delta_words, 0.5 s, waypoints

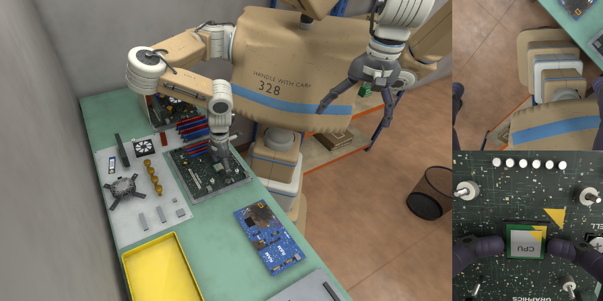R -3 708 616, 1 100 0, 47 0 -88, 39, tips 0 -30 130, 0 26 131. L 308 367 490, 0 100 0, -96 0 29, 126, tips 0 75 146, 0 -74 147. Base. Camera 719, 2 71 71, 100 -3 0

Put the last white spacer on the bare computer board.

R up 10 near 1 open 7t500498500i500505500 L right 0 B500500500
